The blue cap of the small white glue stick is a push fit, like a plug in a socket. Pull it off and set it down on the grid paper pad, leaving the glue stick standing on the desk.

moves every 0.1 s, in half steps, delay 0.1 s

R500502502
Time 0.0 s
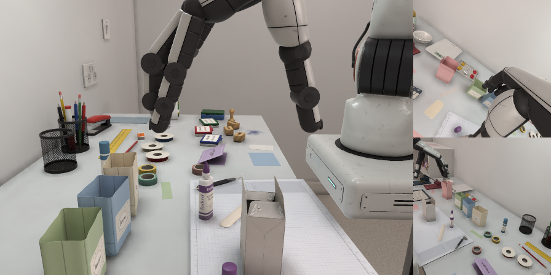C516 R507519342500600500400500503136t521485675i530648677m506649678r482650673l460647646e593425429

hold
Ri501500500m501500500r500485502l500497502
R500500502i503500500m502500500r501441491l502469509
Rm503500500r502416458l509424494
Ri503501500r503428424l511413455
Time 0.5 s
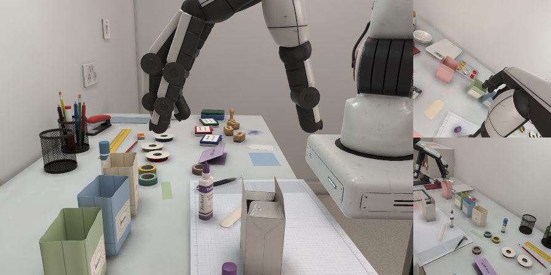C516 R507519342500600500400500503136t521485675i532648677m507649678r483609671l461627653e593425429

Rr501467433l506445432
Rr501494464l502484451
Rl501501481
Ri500499500r501500497l501501494
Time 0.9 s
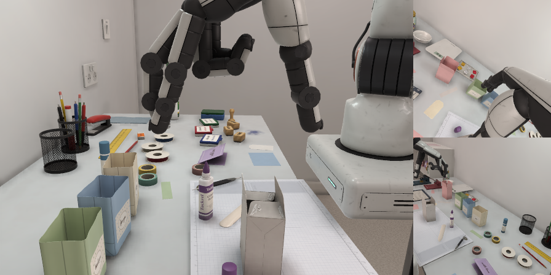C516 R507519342500600500400499503136t521484675i534648677m509649678r485557596l469554590e593425429

R495502509500502500500t500506502i500494501m500494500l501501495
R487504521500506500500t500511502i500489501m500488500l500501496
R480506534500510500500t500511501i500493499m500488500
R472508546500514500500t500511500i500496498m500488500
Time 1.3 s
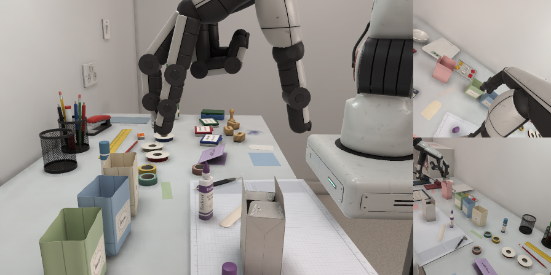C516 R505520344500600500400500506125t522492677i534637680m509640678r486557593l470555585e593425429

R463510555500518500500t500509499i500494498m500488500
R457512565500522500500t500511500i500489500m500488500
R452514573500524502500t500512500i500488500m500488500
R446514583500526502500t500512500i500487500m500488500
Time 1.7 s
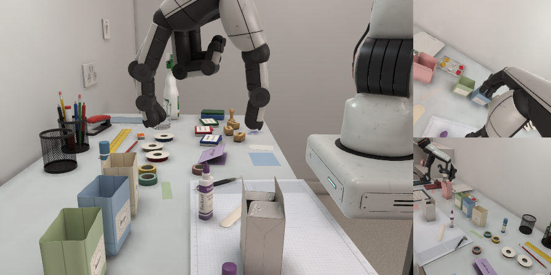C516 R496522357500600500402500520100t522505677i534627678m509626678r486557593l469555585e594425430

R444514585500528502500t500511500i500488500m500489500
R442514585502528502500t500509500i500495500m500495500
R444514583502528502500t500503500i500496500m500497500
R444514585502528502500t500503500
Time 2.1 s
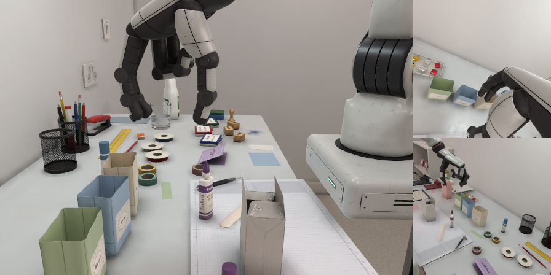C516 R484524375500600499408500540075t522518677i533615678m509614678r486557593l469555585e592425429

R444516585502528502500i500497500m500497500l501500499
R442514585502528502500t500510499i500494500m500494499r500501497l501500496
R444514583502528502500t499500500i501500500m501500500r500500501l501500500
R442514585502528502500t500498500i500501500m500502500r500500501l500500501
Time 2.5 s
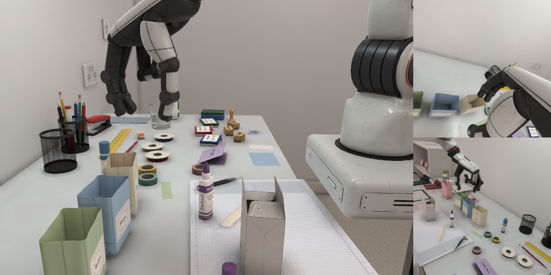C516 R472527394501600499419501558065t522524676i533610678m509610678r486557592l470556583e587425426

R444514585502528502500i500503500
R442514585502528502500t500498500
R444514583502528502500
R442516585502528502500
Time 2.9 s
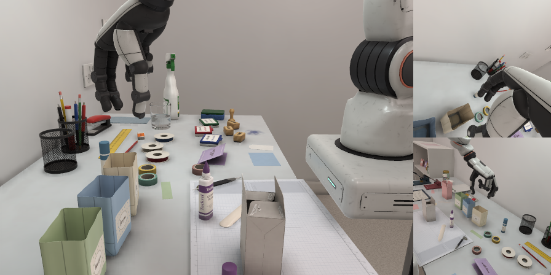C516 R461530410501600499431501572072t521520677i534613678m509613678r486557594l470555585e577427424

R444514585502528502500
R442514585502528502500
R448514576503524504500
R454512571503522504500
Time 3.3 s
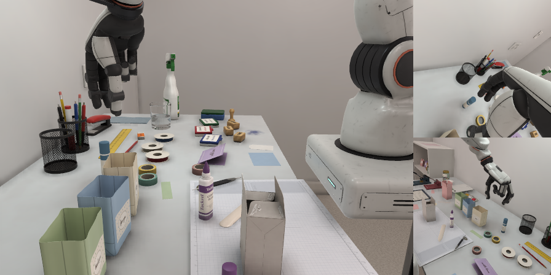C516 R448533428501600499447502585072t521520677i534613678m509613678r486557594l469555585e564430424

R462510560502520502500
R468508548502516502500
R476506537502512502500
R483504527502508502500
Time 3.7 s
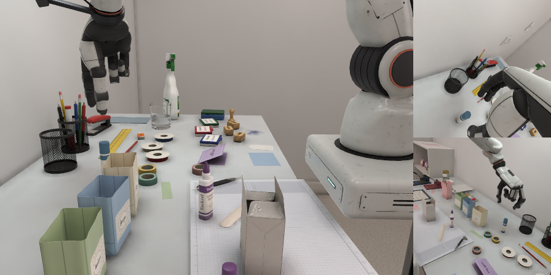C516 R439535443501600499462501592072t521520677i534613678m509613678r486557594l469555585e553435425

R491504516500506502500
hold
hold
hold
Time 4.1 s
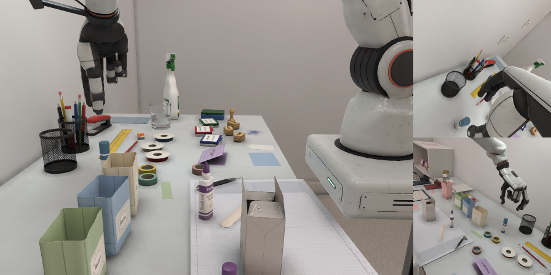C516 R436535446500600499465501594072t521520677i534613678m509613678r486557594l469555585e550437426

hold
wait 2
R504500501
hold
hold
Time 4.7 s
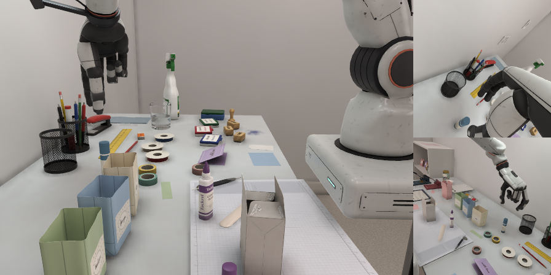C516 R437535445500600500465500594072t521520677i534613678m509613678r486557594l469555585e550436426

R502504502t500501500i500499500
R504520501t500507500i500494500m500494500
R508538501t500512500i500488500m500488500
R512556500t500512500i500488500m500488500
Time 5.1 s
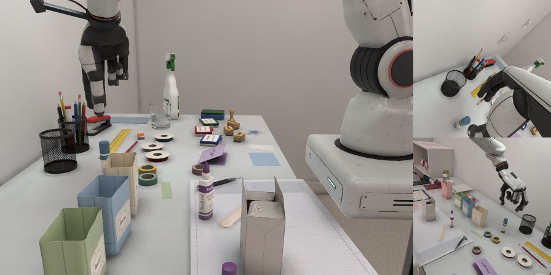C516 R437537446500600500465500594069t521521677i534611678m509612678r486557594l469555585e550437426

R514566500t500502500i500499500m500499500
R512574500t501511498i499495499m500495499r500500498l501500498
R508574501t500502500i500497500m500497500r500500501l501500500
R504566501t500503500i500496500r500500501
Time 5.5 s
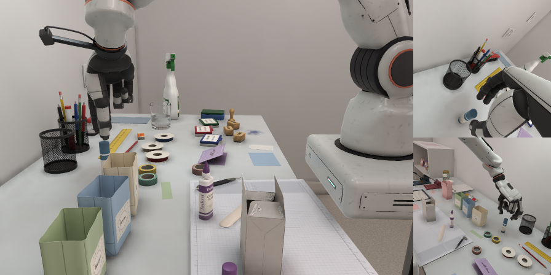C516 R439553445500600500465500594045t522534676i533601678m509601677r486557593l470555584e547439425

R502552500t500505499i500497499m500497499r500501500l500500499
R502536500t501518496i499491498m500492497r500500496l500500496
R502522502t500501500i500499500m500499500r500500499l500500499
R502512502t499493502i501503502m500503502r500500501l500500502
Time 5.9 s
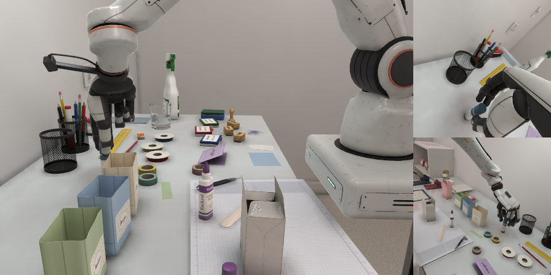C516 R439562445500600500465500594033t522541675i533596677m509596676r486557592l470555583e542442425

Ri501506501
hold
Ri500501500
Rt500504500i500498501m500497500
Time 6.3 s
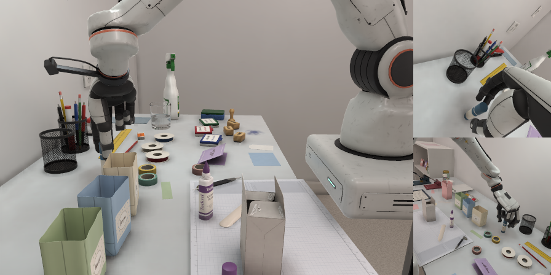C516 R440564445500600500465500594043t521535677i534599678m509599678r486557593l469555585e541442425

R500502500t500507500i500496501m500494500
Ri500494500
R502502500t500505500i500493500m500494500
Rt500505500i500493500m500494500
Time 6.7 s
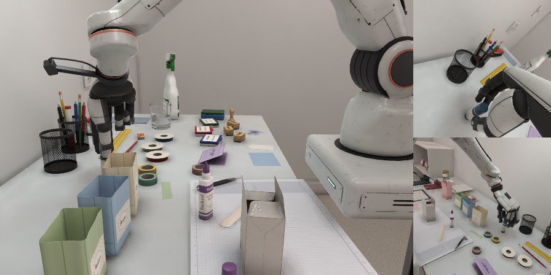C516 R439564445500600500465500594031t521541677i534594679m509593678r486557593l469555585e541442425

Ri500493500m500494500
Rt500505500i500493500m500494500
Rt500505500i500493500m500494500
Rt500505500i500493500m500494500
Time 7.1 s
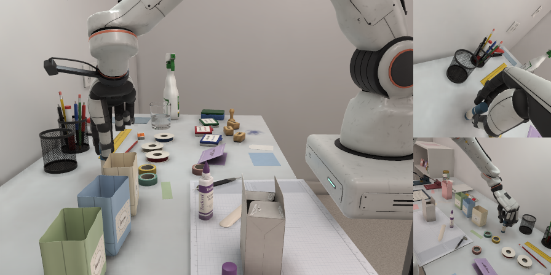C516 R439564445500600500465500594019t521546677i534586679m509586678r486557593l469555585e541442425

Rt500500499i499498499m500494500
Rt501506498i499494498m500497498
Rt502520494i498489496m500493496r500500497l501500497
Rt503528492i498486496m500491495r500500496l501501496
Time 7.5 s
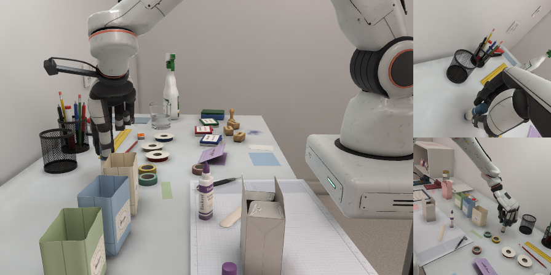C516 R439564445500600500465500594016t521545677i534583679m509582678r486557593l469555585e541442425

Rt502526492r500500496
Ri497486495r500500496l501501496
Rt502523492m499490495r500500496
Rr500501496l501501497
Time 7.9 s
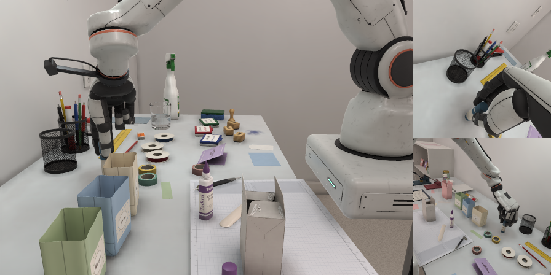C516 R439564445500600500465500594013t521548677i535583679m509582678r486557588l470557580e541442425

Rr500501496l500501497
R501498506491500495500
R498494511478500492500r499501496l500501497
R495496515470500489500t504527491i496485495m500489495r499501496l500501497
